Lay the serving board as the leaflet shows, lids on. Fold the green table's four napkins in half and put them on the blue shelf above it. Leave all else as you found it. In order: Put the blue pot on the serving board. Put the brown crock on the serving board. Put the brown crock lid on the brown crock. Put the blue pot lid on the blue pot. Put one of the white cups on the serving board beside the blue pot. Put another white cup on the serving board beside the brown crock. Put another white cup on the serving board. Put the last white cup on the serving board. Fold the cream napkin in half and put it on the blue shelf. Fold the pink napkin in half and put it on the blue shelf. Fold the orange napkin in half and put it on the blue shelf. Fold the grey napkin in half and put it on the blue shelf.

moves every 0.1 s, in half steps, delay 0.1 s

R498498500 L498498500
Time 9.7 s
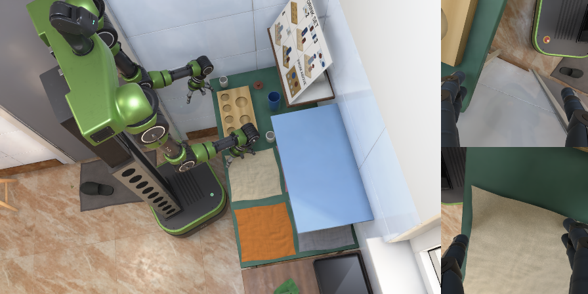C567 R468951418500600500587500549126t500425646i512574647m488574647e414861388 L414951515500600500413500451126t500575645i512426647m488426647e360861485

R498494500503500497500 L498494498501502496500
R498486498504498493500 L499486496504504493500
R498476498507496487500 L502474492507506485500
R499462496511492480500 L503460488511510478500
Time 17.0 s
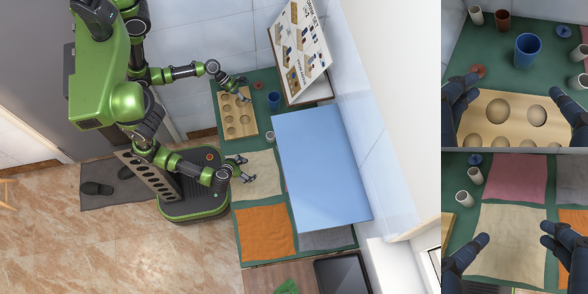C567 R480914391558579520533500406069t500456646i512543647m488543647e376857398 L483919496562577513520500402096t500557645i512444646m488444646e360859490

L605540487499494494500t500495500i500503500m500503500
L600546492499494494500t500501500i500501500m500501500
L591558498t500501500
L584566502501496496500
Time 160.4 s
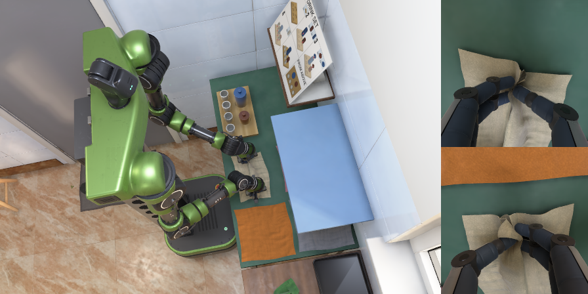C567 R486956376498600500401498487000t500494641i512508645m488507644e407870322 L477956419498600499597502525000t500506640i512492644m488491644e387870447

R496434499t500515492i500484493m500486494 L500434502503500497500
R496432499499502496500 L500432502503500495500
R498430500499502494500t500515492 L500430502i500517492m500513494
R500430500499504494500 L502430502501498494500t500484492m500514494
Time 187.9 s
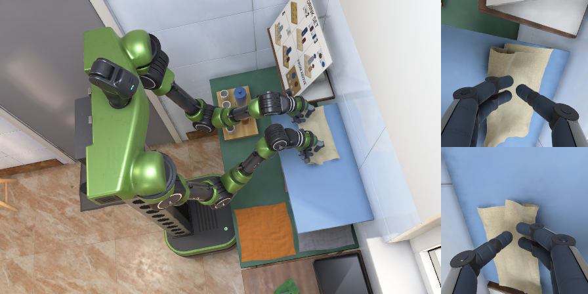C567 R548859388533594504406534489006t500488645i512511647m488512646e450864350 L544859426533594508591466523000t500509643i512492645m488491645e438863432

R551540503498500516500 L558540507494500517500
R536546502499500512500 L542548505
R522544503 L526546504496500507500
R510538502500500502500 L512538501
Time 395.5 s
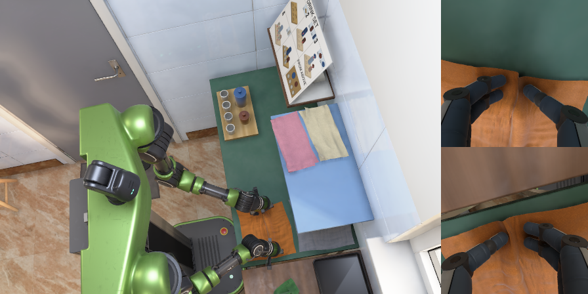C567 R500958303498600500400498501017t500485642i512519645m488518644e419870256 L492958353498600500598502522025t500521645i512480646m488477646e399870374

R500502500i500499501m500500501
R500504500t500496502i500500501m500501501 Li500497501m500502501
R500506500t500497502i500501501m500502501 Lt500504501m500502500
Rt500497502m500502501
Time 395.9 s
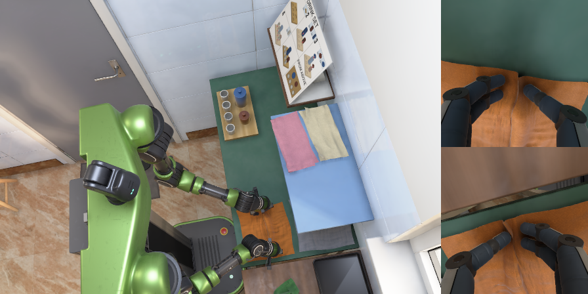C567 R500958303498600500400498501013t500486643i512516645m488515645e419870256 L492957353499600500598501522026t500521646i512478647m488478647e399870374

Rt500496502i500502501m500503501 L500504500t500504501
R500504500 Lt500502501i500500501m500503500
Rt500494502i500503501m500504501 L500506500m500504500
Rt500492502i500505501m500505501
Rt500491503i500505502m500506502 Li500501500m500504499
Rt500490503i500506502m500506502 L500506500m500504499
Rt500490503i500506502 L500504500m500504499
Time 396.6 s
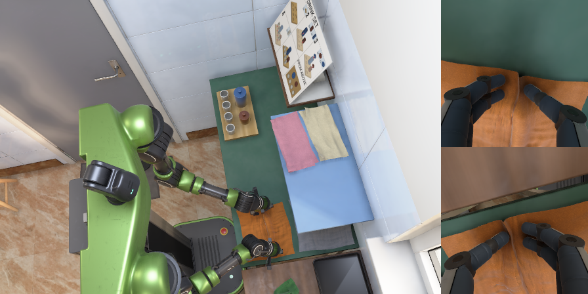C567 R500958303499600500400499501018t500484644i512518645m488519646e419870256 L492957353499600500598501522025t500522646i512479647m488480647e399870374

Ri500504502 Lm500499500
Li500501499
Rt500498501i500501501m500500501 L500506500t500499500i500503499m500499500
R498506500t500504499i500497499m500496499
Rt500508497i500494498m500493498 Lt500497499m500502499
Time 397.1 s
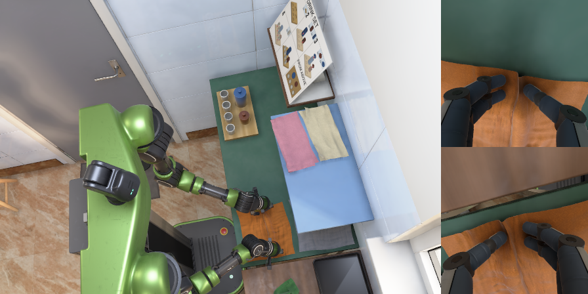C567 R500958303499600500400499501021t500481645i512519646m488520646e419870256 L492957353499600500598501522023t500521646i512480646m488481647e399870375

Rt500509497i500493498m500493498 Lt500494498i500504499m500505499
R498504500t500506498i500495499 Lt500491497i500506498m500507498
Rm500497500
Rt500498501i500498500m500500501 Lt500496499m500503499
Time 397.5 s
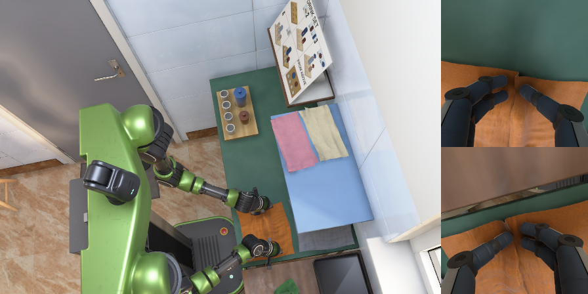C567 R500958303498600500400498501009t500489642i512516645m488514645e419870256 L492958353499600500598501522013t500514643i512483645m488486645e399870374

Rt500497502i500499501 Lt500501500i500502500m500500501
Rt500496502i500500501m500502501 Lt500503502m500499501
Rt500497502 Li500501501m500498501
Rm500502501 Lt500503502i500500501
hold
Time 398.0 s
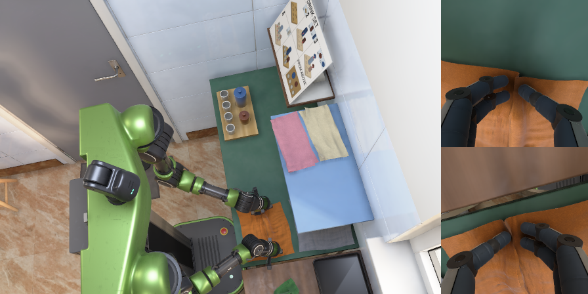C567 R500958304498600500400498501012t500486644i512517646m488515646e419870256 L492958353498600500598501522012t500514644i512483646m488487645e399870374

hold
Rt500500501i500498500m500499500 Lt500499500i500503500m500501500
Rt500503499i500495499m500497499 L500504500t500496498i500505499m500503499
Rt500507497i500492498m500494498 Lt500494498i500507499m500505499
Rt500506498m500495499 Lt500496498i500506499
Rt500508497i500490497m500494498 Lt500494497i500509497m500506498
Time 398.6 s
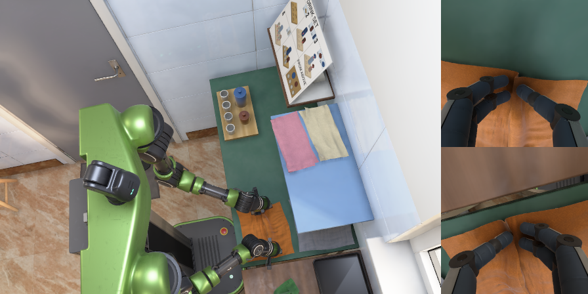C567 R500958303498600500400498501005t500491642i512515645m488511645e419870256 L492958353498600500598502522007t500510643i512484646m488489645e399870374

Rt500507497i500491497m500494498 Lt500491496i500512496m500507497
Rt500512495i500487496m500490496 Lt500487494i500515495m500511496
Rt500515492i500485494m500487494 Lt500485492i500514494m500513494
R498502498i500485494m500487494 Lt500485492i500514494m500513494
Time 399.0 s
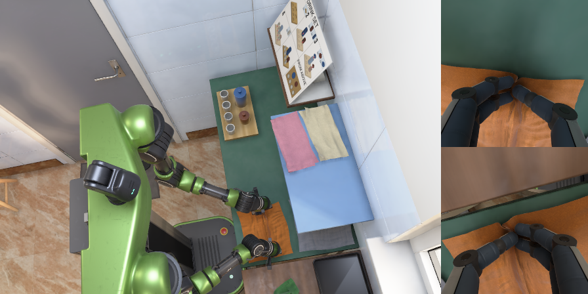C567 R500958304498600500400498501000t500496641i512508644m488507644e419870256 L492958353498600500598502522000t500506641i512491644m488493644e399870374

R498504498t500514492m500487494 L498504502i500514494m500513494
Ri500486494
Rm500487494
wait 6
R498492500500498498500 L498490502500500498500
R498476500 L498476502
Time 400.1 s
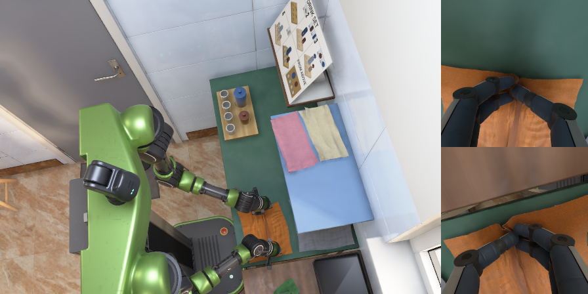C567 R500958304498600500400498501000t500497641i512507644m488507643e419870256 L492958353499600500598501522000t500505641i512491644m488493644e399870374

R498452502499496496500 L498452500501500494500
R497430503499496494500t500515492 L498432500502500492500m500514494
R499412504500494492500m500487494 L498412500502500490500
R499400506500494490500 L500400502502500490500t500485492
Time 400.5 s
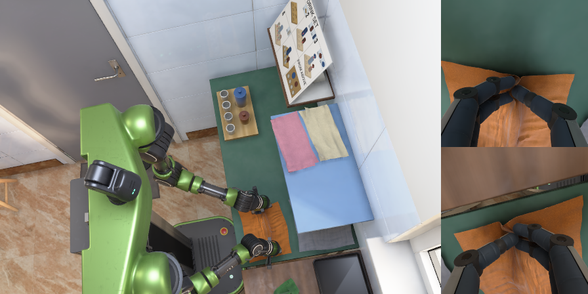C567 R500953304500600500400500499000t500497641i512506644m488507643e417870254 L492953354501600500598499522000t500505641i512492644m488493644e396870375

R501394504500496490500i500486494m500486494 L502394502500502490500i500513494
R503390507500498490500 L503392505500500492500
R505390505500498490500 L503392505502500492500
R505390505500498492500i500486493 L505390505502500492500
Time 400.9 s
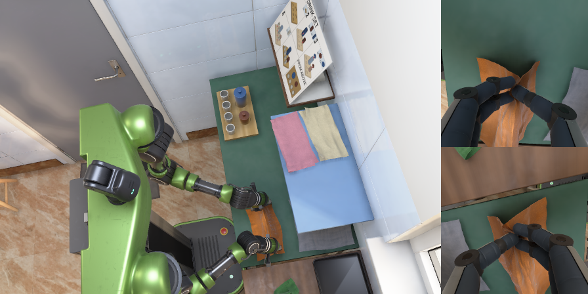C567 R500938305505600500400505497000t500497641i512506644m488507644e413869251 L492937354506600501597494522000t500505641i512492644m488493644e391869377

R505390505500498492500t500516491m500486493 L503390505502500492500
R505390505500498492500 L505390505502500490500
R505390507500500490500 L505390507502500490500
R505392507500500490500 L505392507502500490500
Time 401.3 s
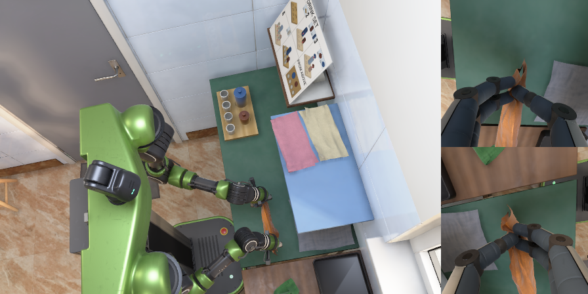C567 R502921305510599500401510496000t500497641i512506644m488507644e412869249 L493921355510599502597489522000t500505641i512492644m488493644e389868378

R503398505500500492500 L503398505502500492500
R503406505500498492500 L503406505502500492500
R503422503 L503422503
R502438502 L502438502503500495500
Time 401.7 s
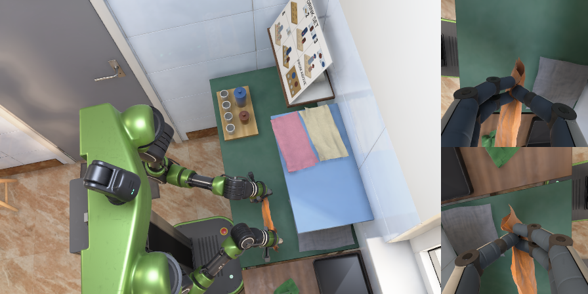C567 R502905306515599501401515496000t500497641i512506644m488507644e413869250 L494905356515599503596485522000t500505641i512492644m488493644e389868378

R502460502500500498500i500485493 L500460502
hold
hold
hold
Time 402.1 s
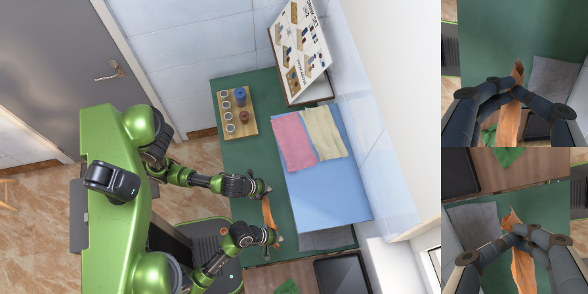C567 R503897307517599501402517495000t500497641i512506645m488507644e414869251 L495897356517598504596482521000t500505641i512492644m488493644e390868378

Rm500485493
hold
hold
hold
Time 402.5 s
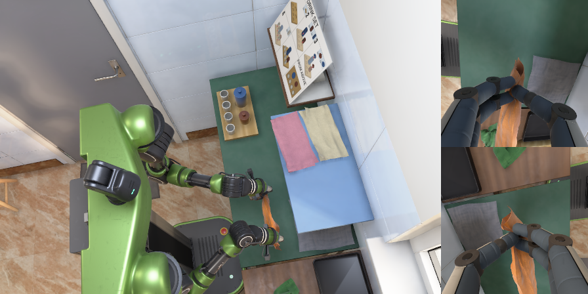C567 R503897307517599501402517495000t500497641i512506645m488506644e415869251 L495897356517598504596482521000t500505641i512492644m488493644e390868378

hold
hold
hold
hold
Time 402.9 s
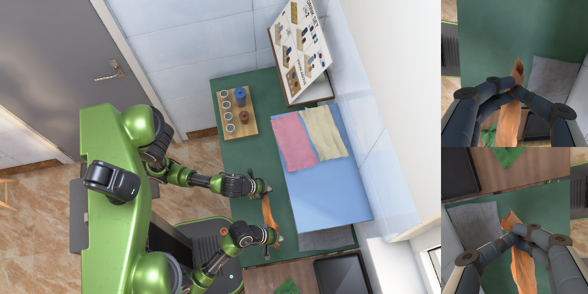C567 R503897307517599501402517495000t500497641i512506645m488506644e415869251 L495897356517598504596482521000t500505641i512492644m488493644e390868378

R498496500 L500498500
R500484502 L502484502
R502466502 L503468503
R505442505 L507442506
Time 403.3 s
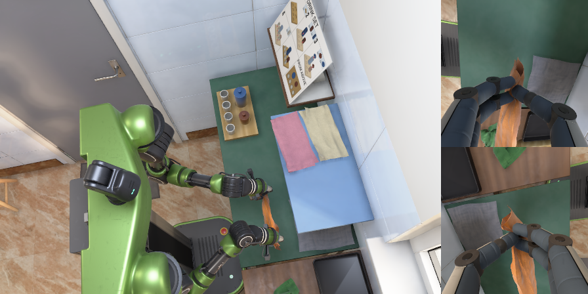C567 R503896307517599501402517495000t500497641i512506645m488506644e415869251 L495896356517598504596482521000t500505641i512492644m488493644e390869378

R510420508 L510420508
R512400511 L514400511500498500500
R513386513 L516386512
R515378514 L517378514500498502500
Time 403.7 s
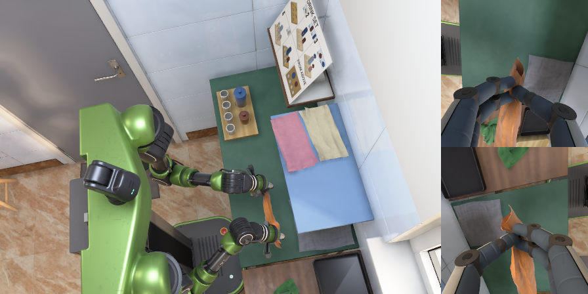C567 R505886308517599501402517495000t500497641i512506645m488506644e419870255 L496886357518598504596482522000t500505641i512492644m488493644e395870376

R515374514 L517374514
R517374514 L519374515
R519374515 L521374515500500502500
R525376516 L527376516
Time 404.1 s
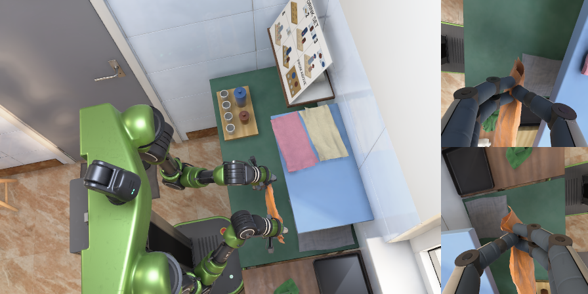C567 R507867310517599501402517495000t500497641i512506645m488506644e431871265 L499867359517598504596483523000t500505641i512492644m488493644e409871371

R531378517500502502500 L531378517499500504500
R541386519500502500500 L543386520500498502500
R553396522498502498500 L553396520500498498500
R567414523500500490500 L569414523503500488500
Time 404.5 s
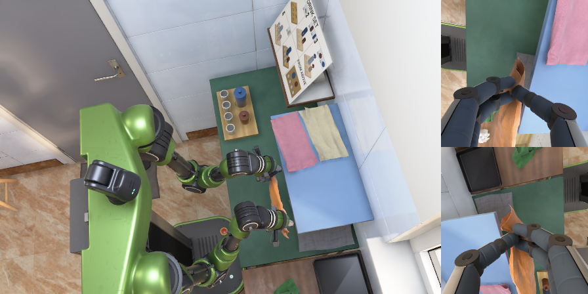C567 R512849313517599501401517496000t500497641i512506645m488506644e447867280 L504849362516599503596484523000t500505641i512492644m488493644e431868366

R581430524500500480500 L581430522504500480500
R593450523500500471500 L593450523508500473500
R603464523502500464500 L603466523510500465500
R612478523500500461500 L612480523508500463500
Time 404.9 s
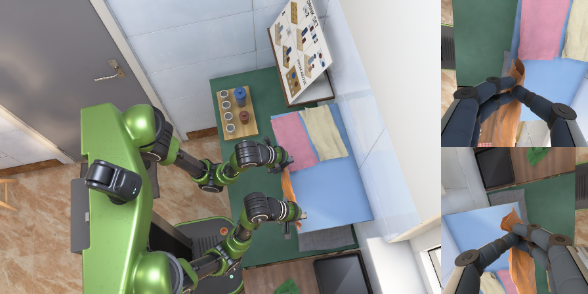C567 R524837317524597501403524496000t500497641i512506645m488506644e459861288 L516837366523597505595477523000t500505641i512492644m488493644e446863365

R616488522502500462500 L616490522509500461500
R620498521502500462500 L620498521508500463500i500514494
R620504521502500464500 L621504519508500463500
R621508519502498464500 L623510519508500465500
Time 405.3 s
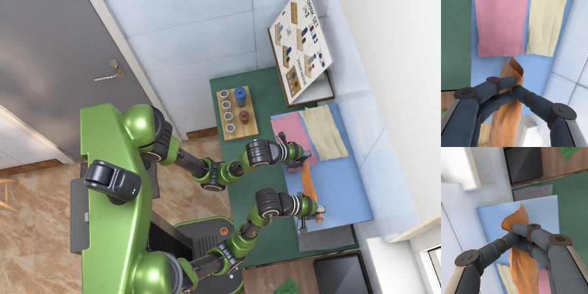C567 R542834321542591501409542496000t500497641i512506645m488506644e462860288 L534835369540591510588458521000t500505641i512492644m488493644e448862366

R621512519502498466500 L621512519508500465500t500485492
R621516519502498466500 L621516519507500467500m500514493
R619520518501500467500 L617520518507500469500
R611524518503500470500 L611526516506500473500
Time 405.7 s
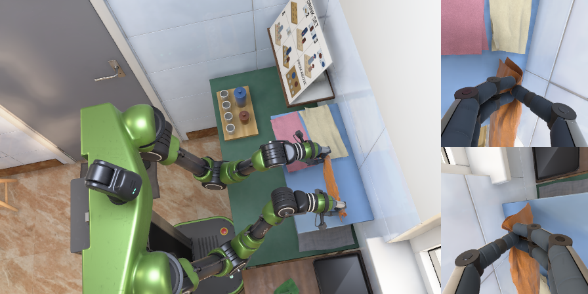C567 R562836324557582502418557496000t500497641i512506645m488506644e463860287 L554836373555582513580443519000t500505641i512493644m488493644e449862367

R601528516502500474500 L601528516506500475500
R583526514502500480500 L583528512504500480500
R563524510501498486500 L562522508503500484500
R538514506 L538514504
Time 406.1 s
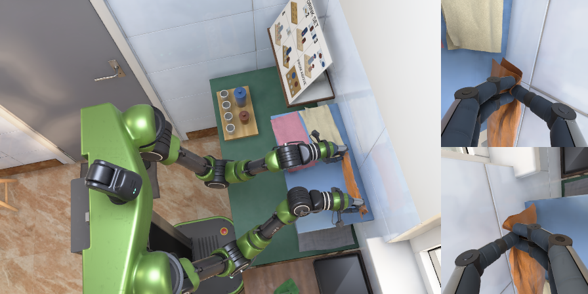C567 R578839326568573502427568497000t500497641i512506645m488506644e466859287 L571840376565574516572433517000t500505641i512493644m488493644e451861368

hold
R504500499501500496500
hold
hold
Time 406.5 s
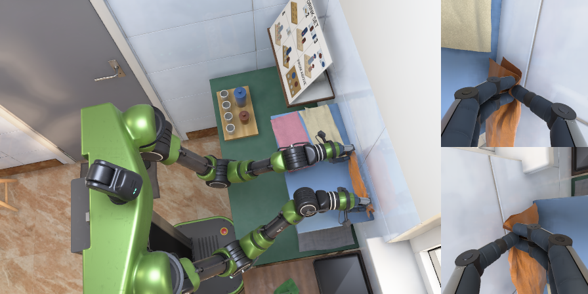C567 R584841327570571503429570497000t500497641i512506645m488506644e468858287 L576842376568571517569430517000t500505641i512493644m488493644e452860368

R498500500
hold
hold
hold
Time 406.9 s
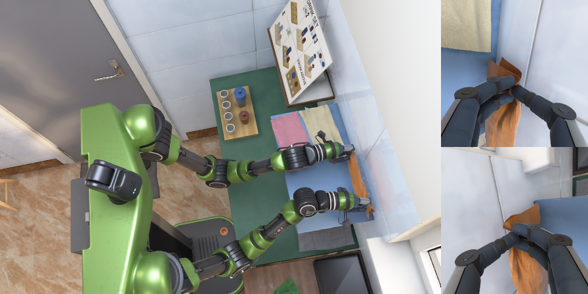C567 R584841327571570503430571497000t500497641i512506645m488506644e467858287 L576842376568571517569430517000t500505641i512493644m488493644e452860368

R500502500 L500502500500502498500
R502506498 L502506500
R508512500 L504512501
R508516500 L502516498
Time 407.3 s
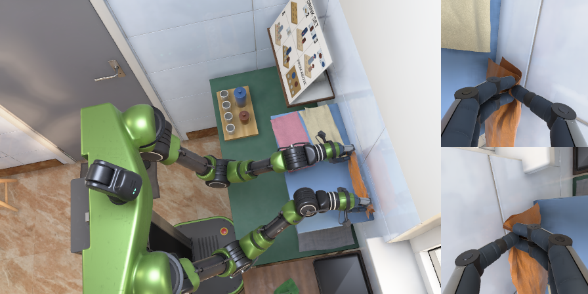C567 R584842327571570503430571497000t500497641i512506645m488506644e467858287 L576842376569571516569429516000t500505641i512493644m488493644e452860369

R502520498 L494520499
R490524498 L486522497500500498500
R484526497 L484526497
R482530496 L484530497
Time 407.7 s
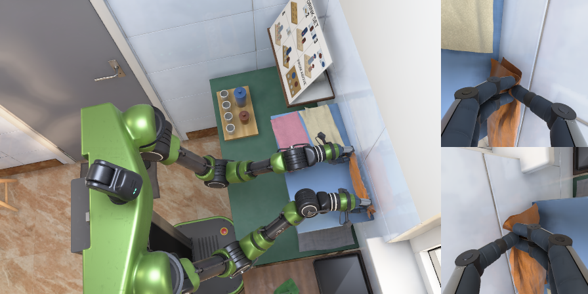C567 R585845327571571503430571497000t500497641i512506645m488506644e467859286 L576846376569571516569429516000t500505641i512493644m488493644e450861369

R486532497500500498500 L488534497500500498500
R490536498 L492534498501500496500
R490536498501500496500 L490534498
R486532497 L486530497501500496500
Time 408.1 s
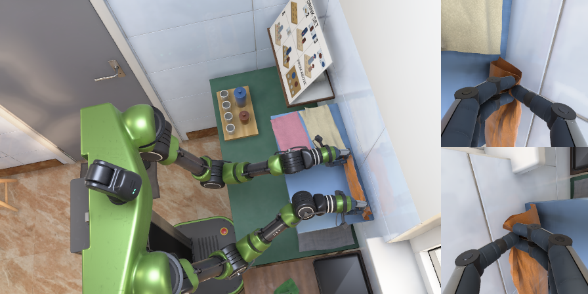C567 R583851327571570503430571497000t500497641i512506645m488506644e464860285 L574851376570570516568428516000t500505641i512493644m488493644e447863369

R488520497 L486520497
R490510498 L488512497
hold
R496500499 L496500499
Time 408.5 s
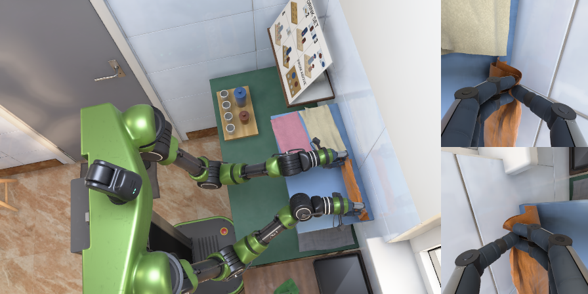C567 R581854327572569503431572497000t500497641i512506645m488506644e461862283 L573854376571569517567427516000t500505641i512493644m488493644e443864369

hold
hold
R500494500 L500494500
R500490498498500498500 L502490500
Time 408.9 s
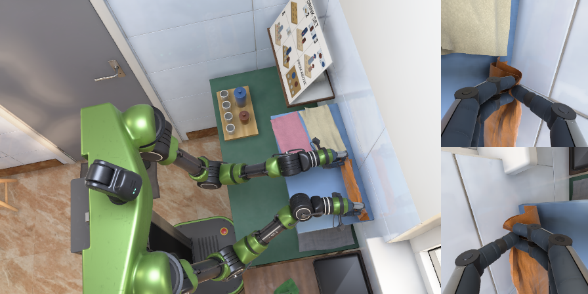C567 R581854327572569503431572497000t500497641i512506645m488506644e461862283 L573854376571569517567427516000t500505641i512493644m488493644e443865369

R504484499499500496500 L504482499500500498500
R506480499 L506480499501500496500
R510478500499500494500 L510478500501498494500
R512480501500500492500 L514478501502498492500
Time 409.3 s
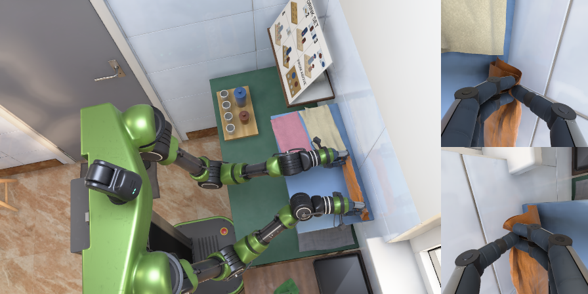C567 R582852327573568503432573497000t500497641i512506645m488506644e461862283 L574852376571568517566427516000t500505641i512493644m488493644e444864369

R516484502500500490500 L516482502502500492500
R518490502501500488500 L518488502502500490500
R518496502501500488500 L518494502503500488500
R516500502500500490500 L518500502503500488500
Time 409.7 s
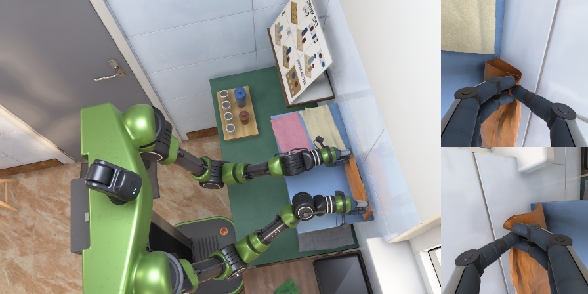C567 R585850327577564503436577497000t500497641i512506645m488506644e463861284 L577850376574565518563424515000t500505641i512493644m488493644e446863369

R514502501500500492500 L514502501502500490500
R510504502499500494500 L510502502
R506502501 L506502501501500496500
R502500500501500496500
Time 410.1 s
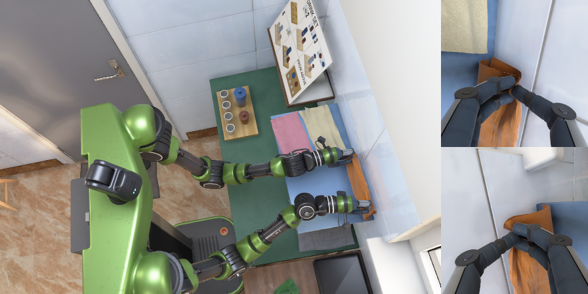C567 R588850328579561503439579497000t500497641i512506645m488506644e463861284 L579850377577561518559421514000t500505641i512493644m488493644e446863369

hold
Lt500485492
hold
hold
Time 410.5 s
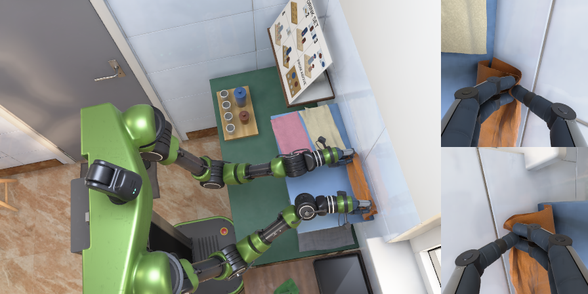C567 R588850328580560503440580497000t500497641i512506645m488506644e463861284 L580851377577561519559420514000t500505641i512492644m488493644e446863369

hold
hold
hold
hold
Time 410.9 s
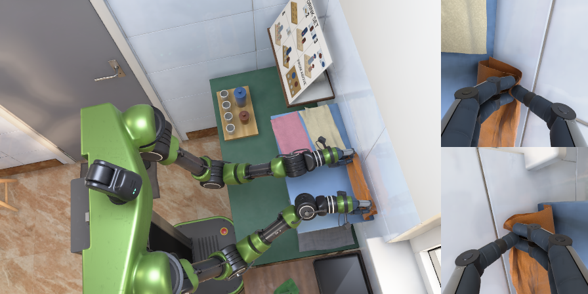C567 R588851328580560503440580497000t500497641i512506645m488506644e463861284 L580851377577561519559420514000t500504641i512492644m488493644e446863369

hold
hold
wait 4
R496504499 L498502500
R496508499 L498508500500500498500
